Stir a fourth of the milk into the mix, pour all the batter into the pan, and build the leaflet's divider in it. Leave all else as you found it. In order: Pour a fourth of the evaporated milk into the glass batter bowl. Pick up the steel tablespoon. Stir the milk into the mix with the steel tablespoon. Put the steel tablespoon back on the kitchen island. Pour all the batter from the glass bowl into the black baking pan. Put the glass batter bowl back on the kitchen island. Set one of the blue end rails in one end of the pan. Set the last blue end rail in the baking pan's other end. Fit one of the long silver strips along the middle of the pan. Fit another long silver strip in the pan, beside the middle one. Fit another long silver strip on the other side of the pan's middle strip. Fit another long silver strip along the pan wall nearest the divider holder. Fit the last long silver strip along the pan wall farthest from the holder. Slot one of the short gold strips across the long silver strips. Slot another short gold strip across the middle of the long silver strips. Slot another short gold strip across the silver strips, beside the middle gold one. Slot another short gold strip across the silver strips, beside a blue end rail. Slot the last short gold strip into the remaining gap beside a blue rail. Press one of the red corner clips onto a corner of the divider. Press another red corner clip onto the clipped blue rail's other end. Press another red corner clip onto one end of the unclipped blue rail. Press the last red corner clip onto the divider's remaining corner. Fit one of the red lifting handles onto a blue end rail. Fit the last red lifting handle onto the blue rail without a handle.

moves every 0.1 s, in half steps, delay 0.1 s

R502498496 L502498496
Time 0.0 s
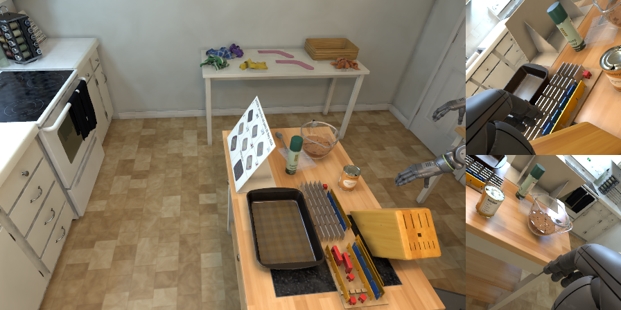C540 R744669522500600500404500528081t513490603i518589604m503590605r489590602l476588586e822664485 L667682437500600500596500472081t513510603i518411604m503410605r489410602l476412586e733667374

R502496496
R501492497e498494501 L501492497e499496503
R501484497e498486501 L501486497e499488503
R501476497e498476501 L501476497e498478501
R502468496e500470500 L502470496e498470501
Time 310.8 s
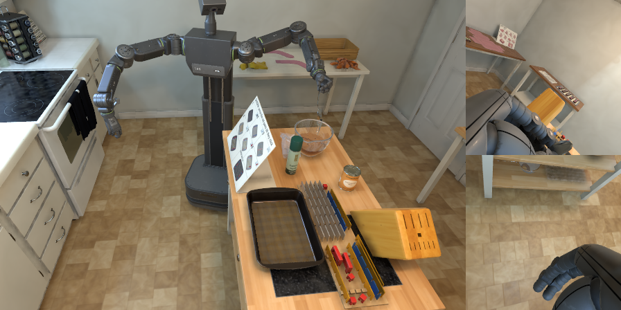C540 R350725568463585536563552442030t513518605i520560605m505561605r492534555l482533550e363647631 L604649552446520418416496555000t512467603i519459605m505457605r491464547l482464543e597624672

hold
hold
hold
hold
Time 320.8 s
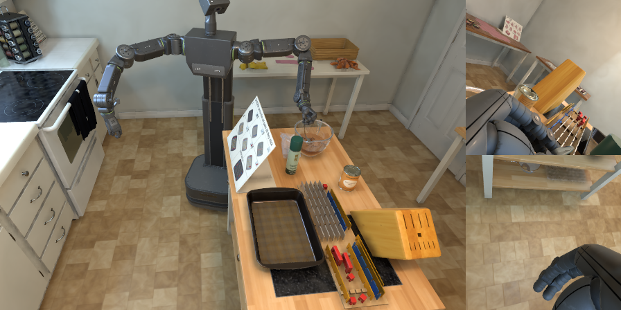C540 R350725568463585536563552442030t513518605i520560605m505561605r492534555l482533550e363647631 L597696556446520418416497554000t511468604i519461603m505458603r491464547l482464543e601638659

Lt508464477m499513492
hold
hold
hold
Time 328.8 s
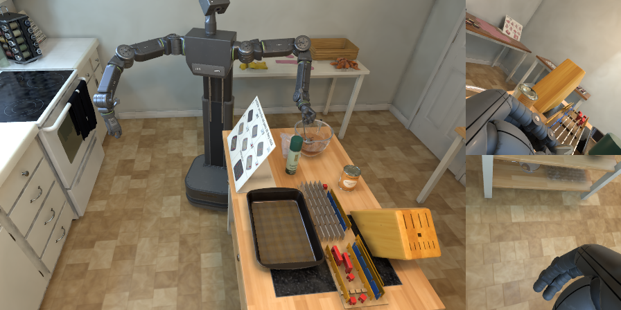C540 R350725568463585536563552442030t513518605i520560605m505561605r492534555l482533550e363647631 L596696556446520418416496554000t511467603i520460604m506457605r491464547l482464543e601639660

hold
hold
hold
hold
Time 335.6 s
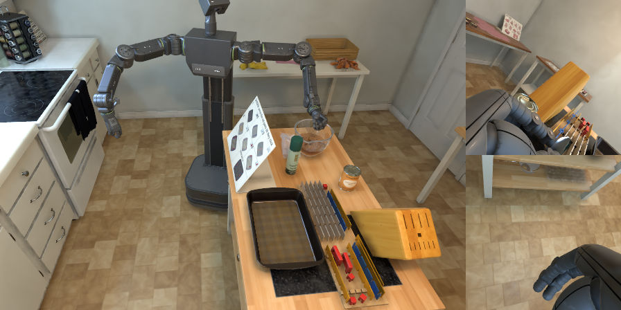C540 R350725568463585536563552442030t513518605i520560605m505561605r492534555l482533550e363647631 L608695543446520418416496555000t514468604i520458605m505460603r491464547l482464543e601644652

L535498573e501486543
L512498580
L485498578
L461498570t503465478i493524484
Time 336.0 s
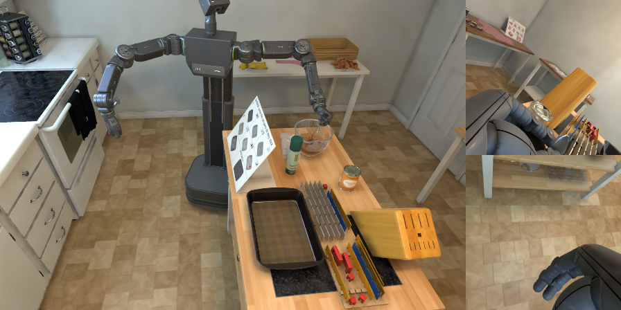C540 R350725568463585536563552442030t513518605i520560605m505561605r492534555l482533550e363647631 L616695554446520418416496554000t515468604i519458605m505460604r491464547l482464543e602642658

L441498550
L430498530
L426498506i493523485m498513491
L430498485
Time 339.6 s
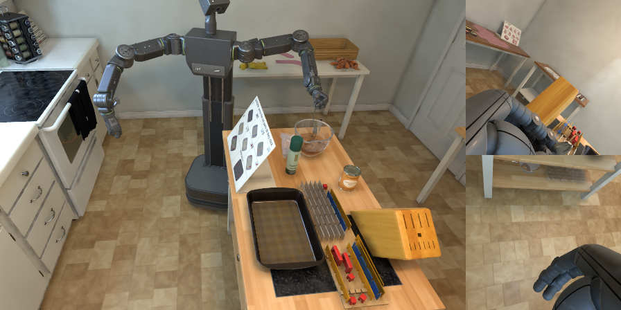C540 R350725568463585536563552442030t513518605i520560605m505561605r492534555l482533550e363647631 L605670553446521418416496554000t512467603i519459604m505457605r491464547l482464543e600634671

hold
L501498503
hold
hold
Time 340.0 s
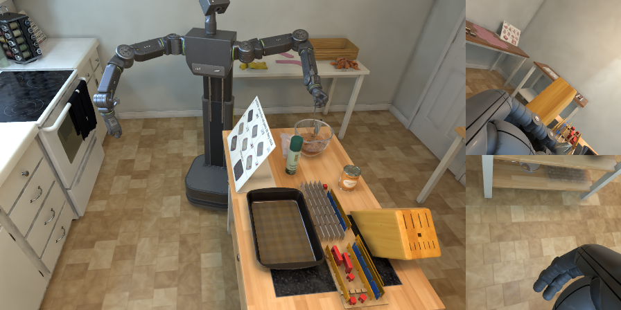C540 R350725568463585536563552442030t513518605i520560605m505561605r492534555l482533550e363647631 L604670553446520418416496554000t511467603i519460604m505457605r491464547l482464543e600634671

hold
hold
hold
hold
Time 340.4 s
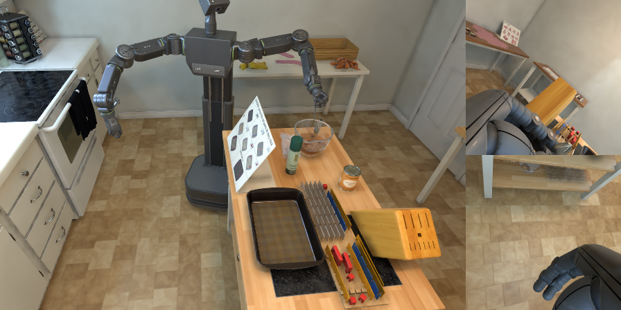C540 R350725568463585536563552442030t513518605i520560605m505561605r492534555l482533550e363647631 L605669554446520418416496554000t511467603i519460604m505457605r491464547l482464543e600634671

hold
hold
hold
hold
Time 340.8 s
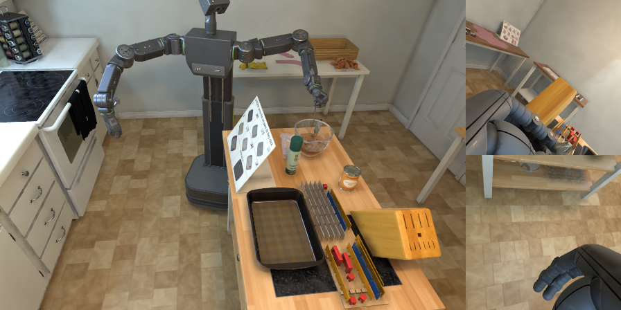C540 R350725568463585536563552442030t513518605i520560605m505561605r492534555l482533550e363647631 L605670553446520418416496554000t511467603i519460604m505457605r491464547l482464543e600634671

hold
hold
Lt509465478i493522486m499515490
hold
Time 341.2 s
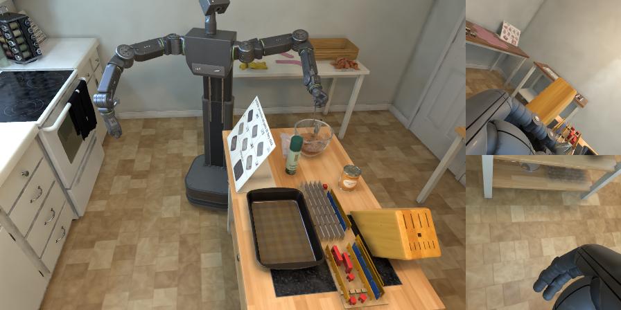C540 R350725568463585536563552442030t513518605i520560605m505561605r492534555l482533550e363647631 L605669553446520418416496554000t511467603i519460604m505457605r491464547l482464543e600634671

hold
hold
hold
hold
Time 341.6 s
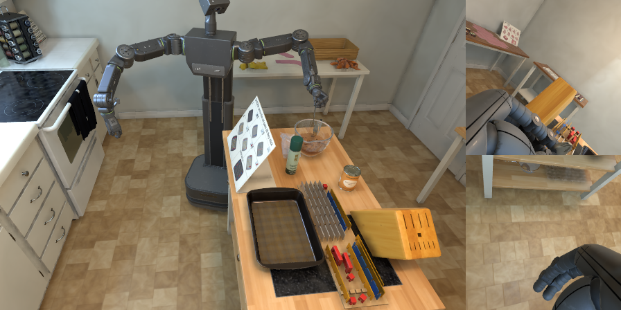C540 R350725568463585536563552442030t513518605i520560605m505561605r492534555l482533550e363647631 L605670553446520418416496554000t512467604i520460605m504457605r491464547l482464543e600634671

hold
hold
hold
hold
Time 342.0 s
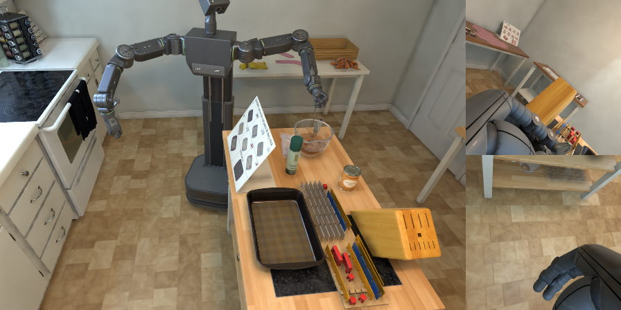C540 R350725568463585536563552442030t513518605i520560605m505561605r492534555l482533550e363647631 L605670553446520418416496554000t512467604i520460605m504457605r491464547l482464543e600634671

hold
hold
hold
hold
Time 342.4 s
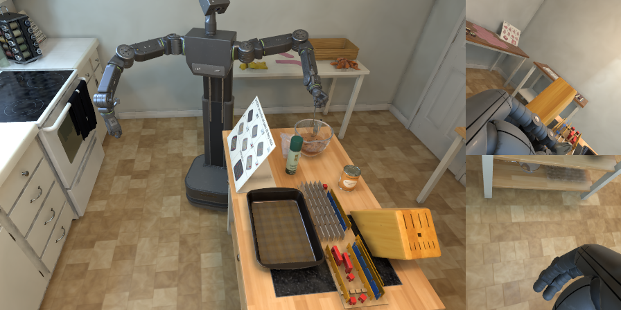C540 R350725568463585536563552442030t513518605i520560605m505561605r492534555l482533550e363647631 L605669553446520418416496554000t512467604i520460605m504457605r491464547l482464543e600634671

hold
hold
hold
hold
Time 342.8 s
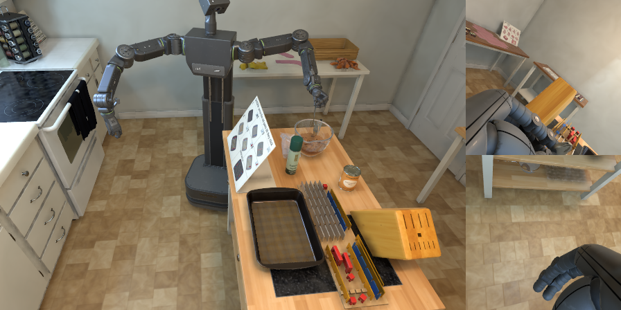C540 R350725568463585536563552442030t513518605i520560605m505561605r492534555l482533550e363647631 L605670553446520418416496554000t512467604i520460605m504457605r491464547l482464543e600634671

hold
hold
hold
hold
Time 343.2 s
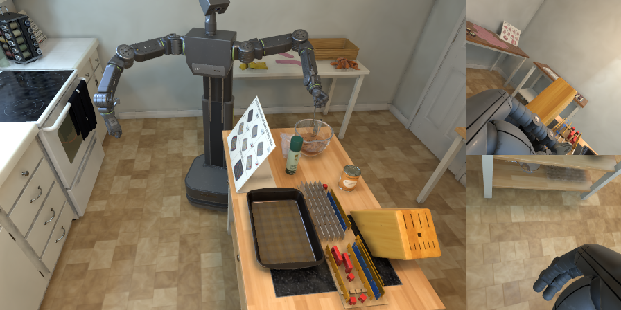C540 R350725568463585536563552442030t513518605i520560605m505561605r492534555l482533550e363647631 L605670553446520418416496554000t512467603i520460605m504457605r491464547l482464543e600634671

hold
hold
hold
hold
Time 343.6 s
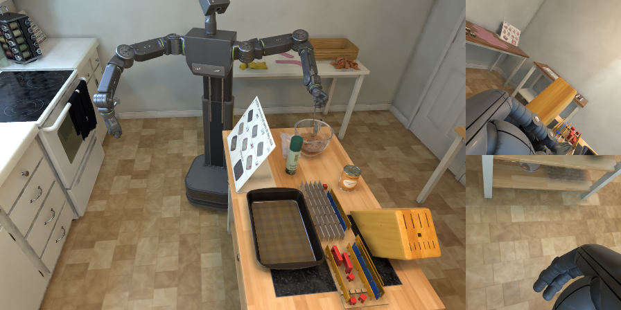C540 R350725568463585536563552442030t513518605i520560605m505561605r492534555l482533550e363647631 L605670553446520418416496554000t512467604i520460605m504457605r491464547l482464543e600634671

hold
hold
hold
hold
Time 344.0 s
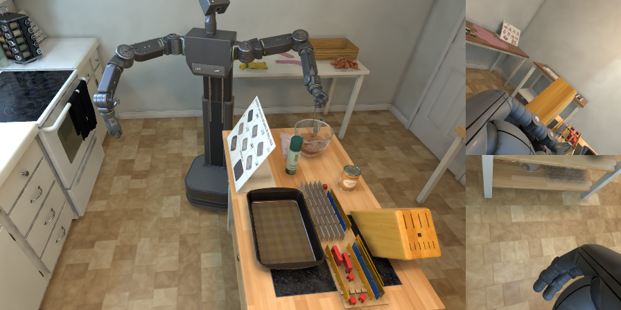C540 R350725568463585536563552442030t513518605i520560605m505561605r492534555l482533550e363647631 L605670553446520418416496554000t512467604i520460605m504457605r491464547l482464543e600634671

hold
hold
hold
hold
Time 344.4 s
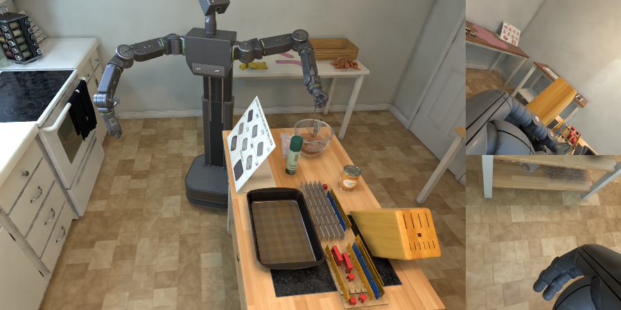C540 R350725568463585536563552442030t513518605i520560605m505561605r492534555l482533550e363647631 L605670553446520418416496554000t512467604i520460605m504457605r491464547l482464543e600634671

hold
hold
hold
hold
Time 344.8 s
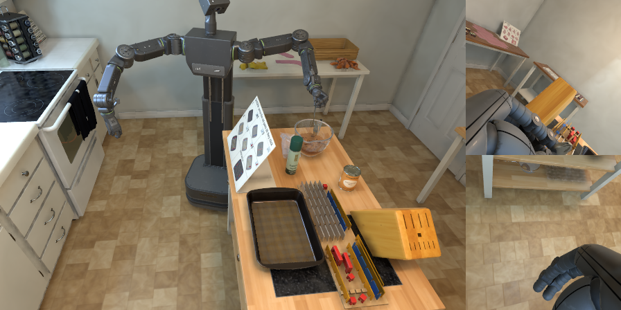C540 R350725568463585536563552442030t513518605i520560605m505561605r492534555l482533550e363647631 L605670553446520418416496554000t512467604i520460605m504457605r491464547l482464543e600634671

hold
hold
hold
hold
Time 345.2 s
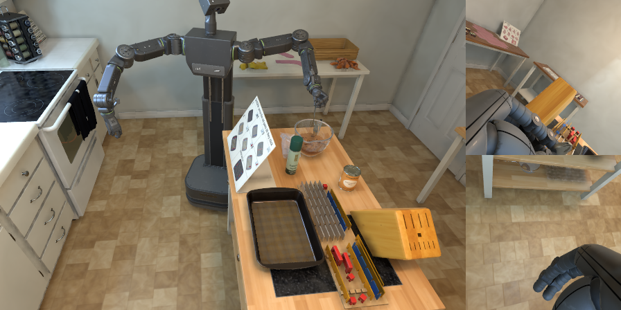C540 R350725568463585536563552442030t513518605i520560605m505561605r492534555l482533550e363647631 L605670553446520418416496554000t512467604i520460605m504457605r491464547l482464543e600634671

hold
hold
hold
hold
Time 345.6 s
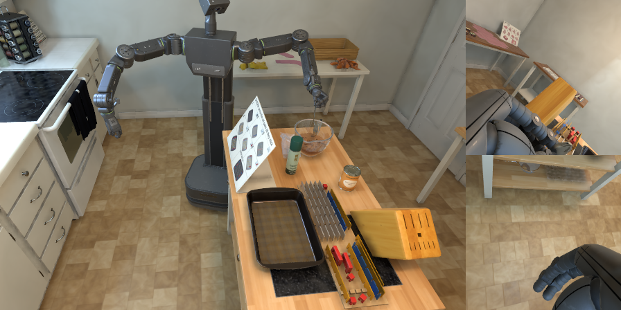C540 R350725568463585536563552442030t513518605i520560605m505561605r492534555l482533550e363647631 L605670553446520418416496554000t512467604i520460605m504457605r491464547l482464543e600634671

hold
hold
L499490502
L498452503
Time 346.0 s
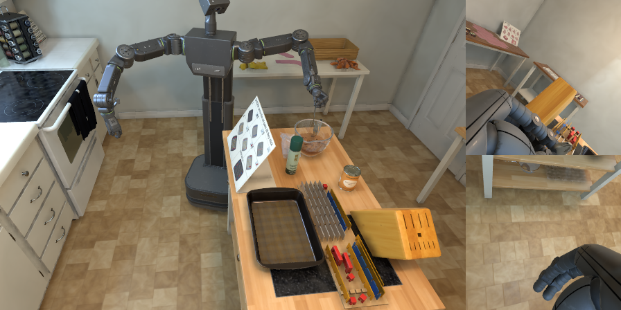C540 R350725568463585536563552442030t513518605i520560605m505561605r492534555l482533550e363647631 L605670553446520418416496554000t512467604i520460605m504457605r491464547l482464543e600634671

L499414506504500500500
L489408507516498501500i493522485
L474426508531498500500
L460460504541498502500
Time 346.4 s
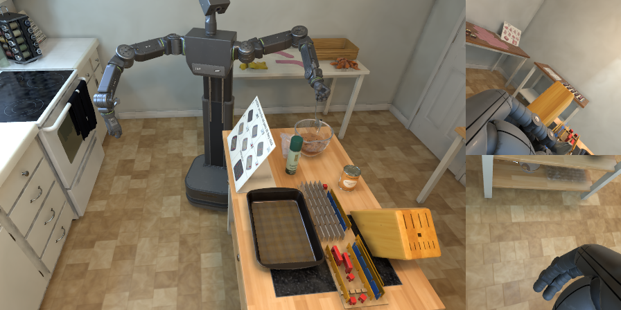C540 R351725568463585536563552442030t513518605i520560605m505561605r492534555l482533550e363647631 L605659554447523419416494554000t512467603i520460605m504457605r491464547l482464543e598627673

L457486501544498501500
L458504500546498502500
L460514501546498502500
L460518504546498502500
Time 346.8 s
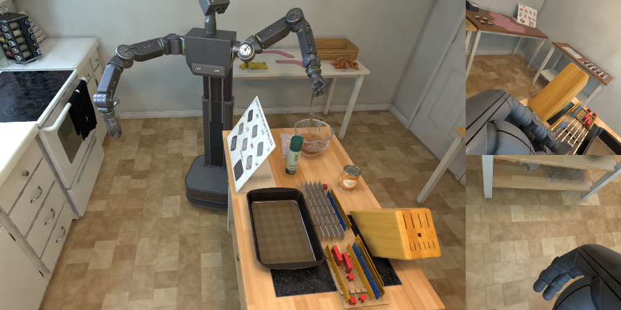C540 R350725568463585536563552442030t513518605i520560605m505561605r492534555l482533550e363647631 L598656554448542426415480549000t512467604i519460604m504457605r491464547l482464543e588604666

L460520504546498502500
L460520504547498503500e464462452
L460520504547498503500e476478455
L463520503547498501500e486490458
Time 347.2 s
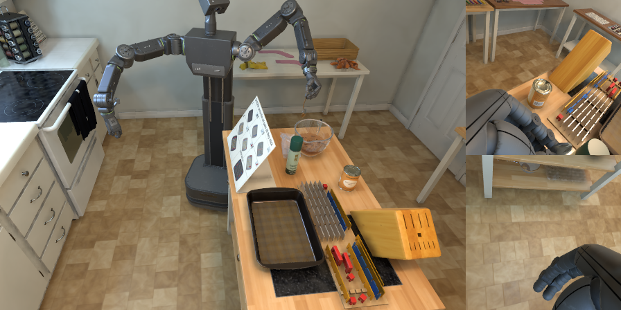C540 R350725568463585536563552442030t513518605i520560605m505561605r492534555l482533550e363647631 L591660555447560439415466540000t512467604i519460604m504457605r491464547l482464543e580593657

L465520504547498501500e492496455
L464522501546498502500e497504451
L464522501546498502500t510465478m499516489e502510447
L462522500547498503500e504516444
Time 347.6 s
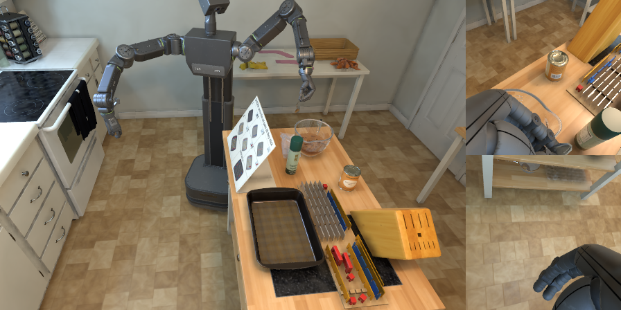C540 R350725568463585536563552442030t513518605i520560605m505561605r492534555l482533550e363647631 L585664555448574457415456528000t511467603i519460604m504457605r491464547l482464543e578592650

L463522503547498503500e505522439
L463522503546498502500e504526437
L463524503546498502500e502528433
L461526502546498502500e492524425
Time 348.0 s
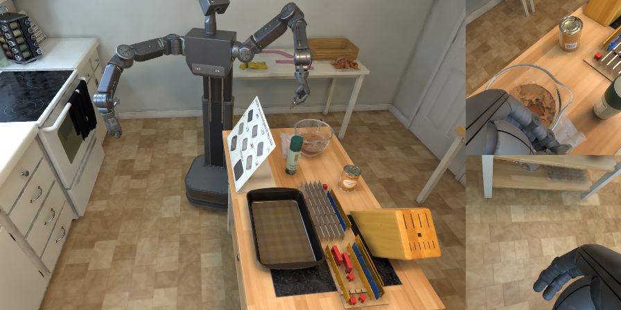C540 R350725568463585536563552442030t513518605i520560605m505561605r492534555l482533550e363647631 L578669556447582479415448513000t512467604i519460604m506457605r491464547l482464543e578595641

L461532502546498502500m498517488
L460542501546498502500
L460558501545498504500
L464584501536498503500
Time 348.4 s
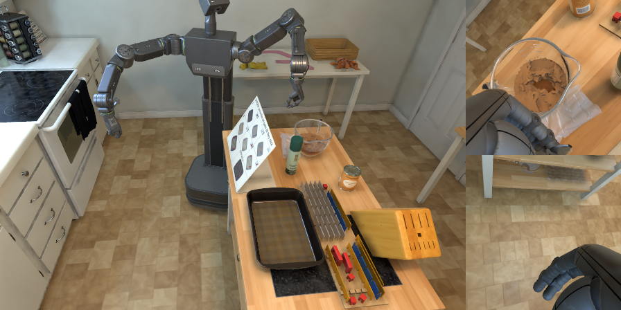C540 R350725568463585536563552442030t513518605i520560605m505561605r492534555l482533550e363647631 L572674556446584501416446497000t512467604i519460604m505457605r491464547l482464543e576598628

L473600502525498501500
L486580503
L495542504
hold
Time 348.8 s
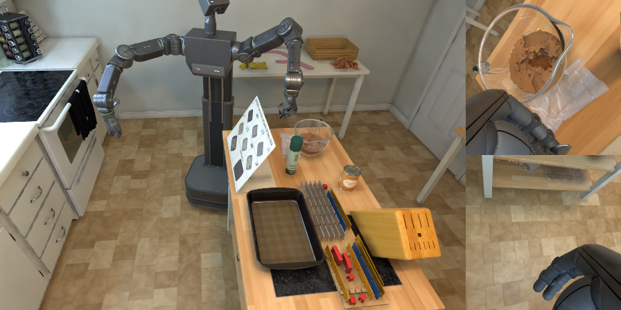C540 R350725568463585536563552442030t513518605i520560605m505561605r492534555l482533550e363647631 L567689556445582515416447486000t512467604i519460604m505457605r491464547l482464543e573605615

L499500506500500500500
hold
hold
hold
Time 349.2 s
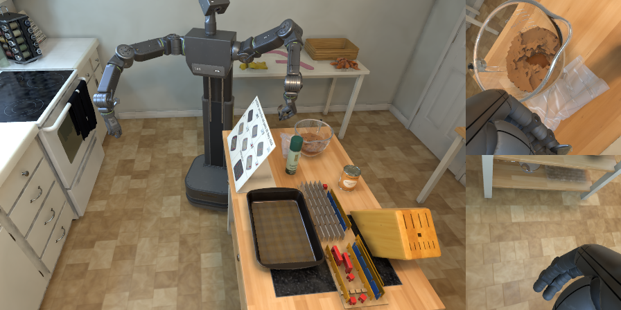C540 R350725568463585536563552442030t513518605i520560605m505561605r492534555l482533550e363647631 L566691557445582515416447486000t512467604i519460604m505457605r491464547l482464543e573606615

R501502503 L501502503
R501514503e503520495 L501514503e493516493
R501530503e503536495 L501530503e493532493
R501542503e503548495 L499540502e494544494
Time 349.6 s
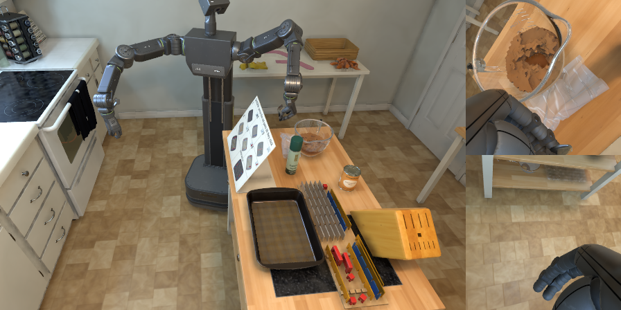C540 R350726568463585536563552442030t513518605i520560605m505561605r492534555l482533550e363647631 L566692557445582515416447486000t512467604i519460604m505457605r491464547l482464543e573606614

R499540502e502544497 L499538502e498544496
R501526503e502530497 L499524502e498530496
Lt511465477i494520486m498518487e498516496
hold
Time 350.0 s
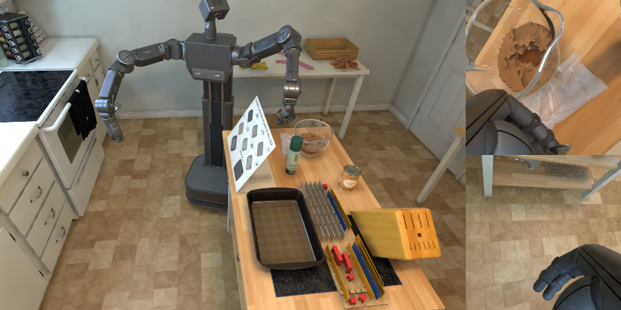C540 R350733568463585536563552442030t513518605i520560605m505561605r492534555l482533550e363654631 L566699556445582516416447486000t512467604i519460604m505457605r491464547l482464543e572613614

hold
hold
hold
hold
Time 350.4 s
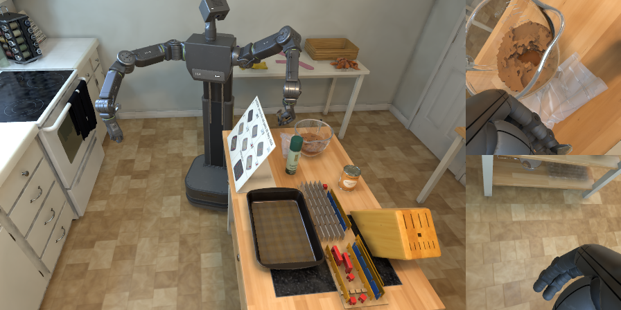C540 R350733568463585536563552442030t513518605i520560605m505561605r492534555l482533550e363655631 L566699557445582515416447486000t512467604i519460604m506457605r491464547l482464543e572614614

hold
hold
hold
hold
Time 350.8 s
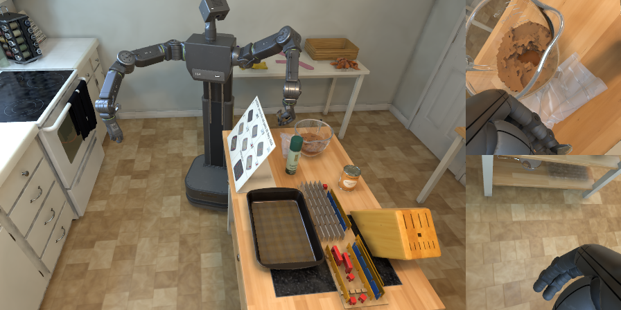C540 R350733568463585536563552442030t513518605i520560605m505561605r492534555l482533550e363655631 L566699556445582515416447486000t512467604i519460604m506457605r491464547l482464543e572614614

hold
hold
hold
Li494520487m498519486
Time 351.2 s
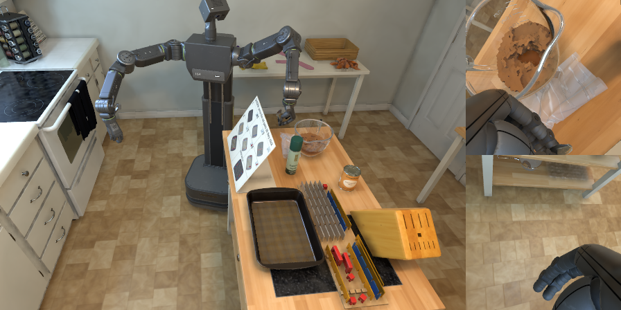C540 R350733568463585536563552442030t513518605i520560605m505561605r492534555l482533550e363655631 L566699556445582515416447486000t512467604i519460604m506457605r491464547l482464543e572614614

hold
hold
hold
hold
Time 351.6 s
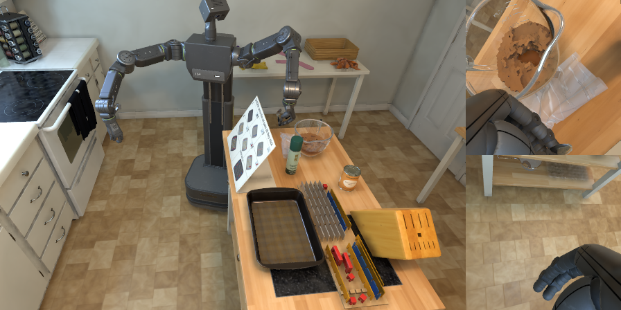C540 R350733568463585536563552442030t513518605i520560605m505561605r492534555l482533550e363655631 L566699557445582515416447486000t512467604i519460604m505457605r491464547l482464543e572614614

hold
hold
hold
hold
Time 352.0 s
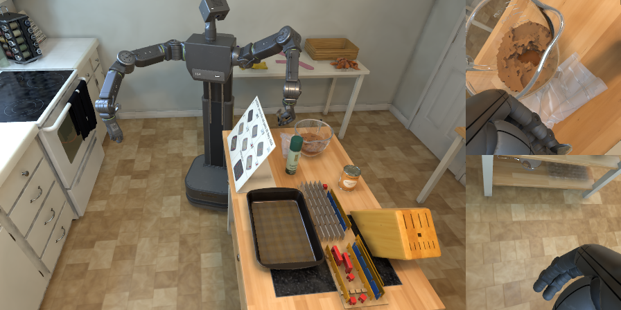C540 R350733568463585536563552442030t513518605i520560605m505561605r492534555l482533550e363655631 L566699556445582515416447486000t512467604i519460604m505457605r491464547l482464543e572614614

hold
hold
hold
hold
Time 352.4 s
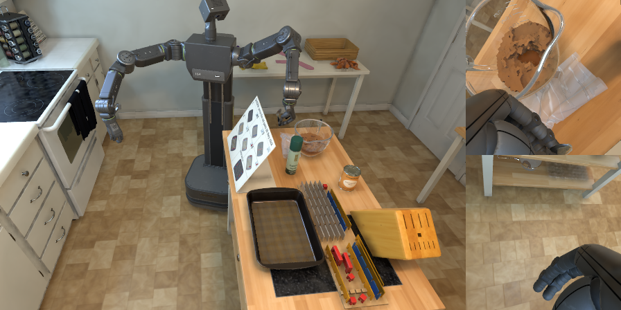C540 R350733568463585536563552442030t513518605i520560605m505561605r492534555l482533550e363655631 L566699556445582515416447486000t512467604i519460604m505457605r491464547l482464543e572614614

Li494519488
hold
hold
hold
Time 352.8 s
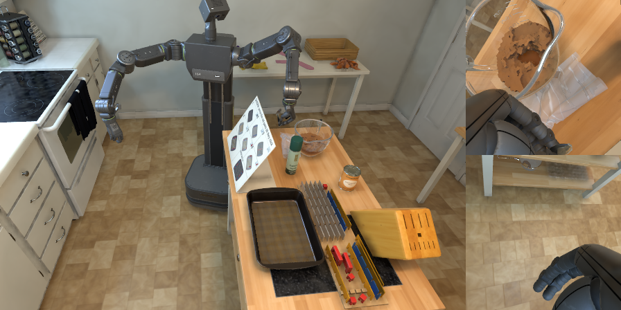C540 R350733568463585536563552442030t513518605i520560605m505561605r492534555l482533550e363655631 L566699556445582515416447486000t512467604i519460604m505457605r491464547l482464543e572614614

hold
hold
hold
hold
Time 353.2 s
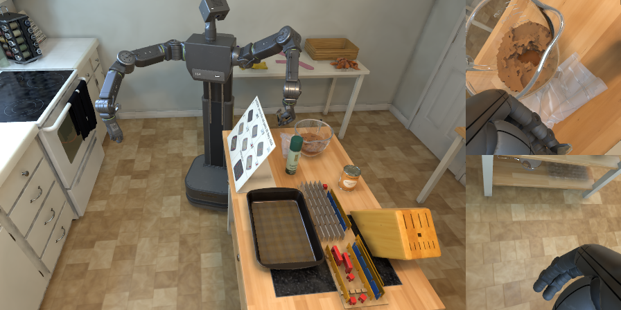C540 R350733568463585536563552442030t513518605i520560605m505561605r492534555l482533550e363655631 L566699556445582515416447486000t512467604i519460604m505457605r491464547l482464543e572614614

hold
hold
hold
hold
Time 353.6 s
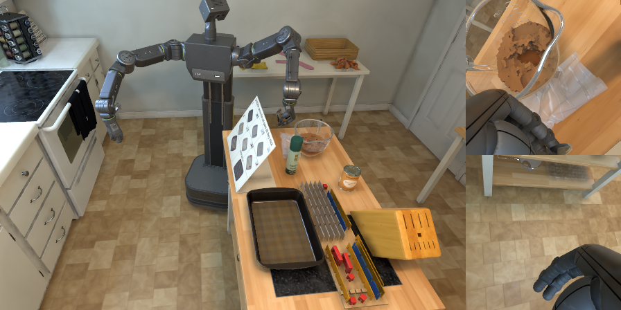C540 R350733568463585536563552442030t513518605i520560605m505561605r492534555l482533550e363655631 L566699556445582515416447486000t512467604i519460604m505457605r491464547l482464543e572614614

hold
hold
hold
hold
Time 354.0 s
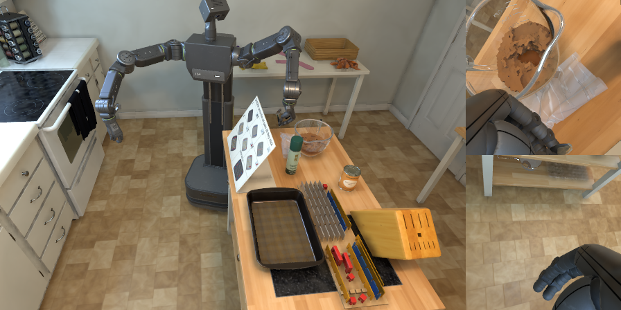C540 R350733568463585536563552442030t513518605i520560605m505561605r492534555l482533550e363655631 L566699556445582515416447486000t512467604i519460604m505457605r491464547l482464543e572614614

hold
hold
hold
hold
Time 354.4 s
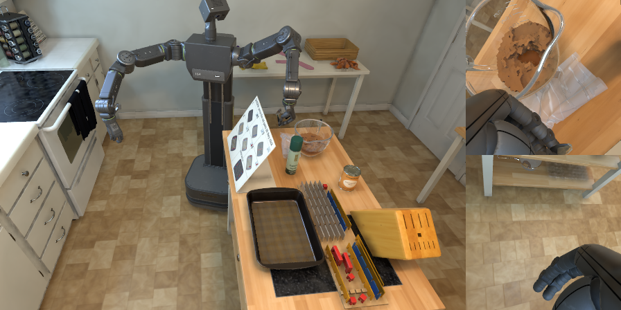C540 R350733568463585536563552442030t513518605i520560605m505561605r492534555l482533550e363655631 L566699556445582515416447486000t512467604i519460604m505457605r491464547l482464543e572614614

hold
hold
Lt511465477m498520485
hold
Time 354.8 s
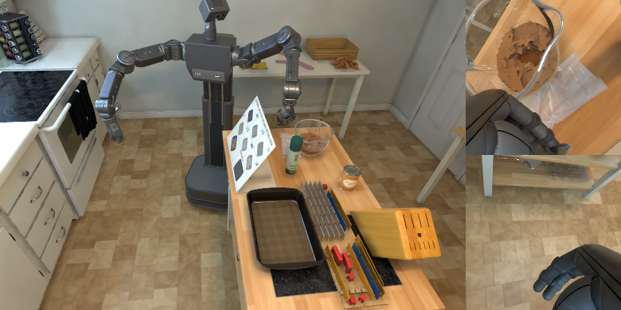C540 R350733568463585536563552442030t513518605i520560605m505561605r492534555l482533550e363655631 L566699556445582515416447486000t512467604i519460604m505457605r491464547l482464543e572614614

hold
hold
hold
hold
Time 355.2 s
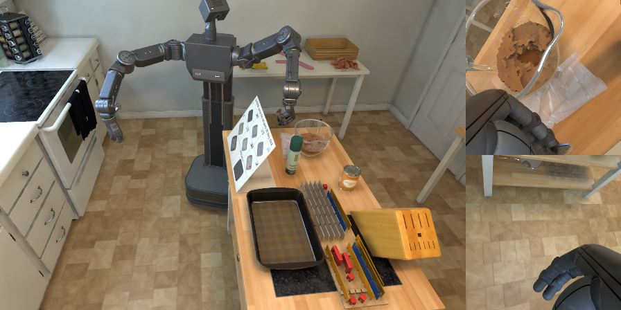C540 R350733568463585536563552442030t513518605i520560605m505561605r492534555l482533550e363655631 L566699556445582515416447486000t513467604i519460604m505457605r491464547l482464543e572614614

hold
hold
L502452504
L505406503499500502500i494518489
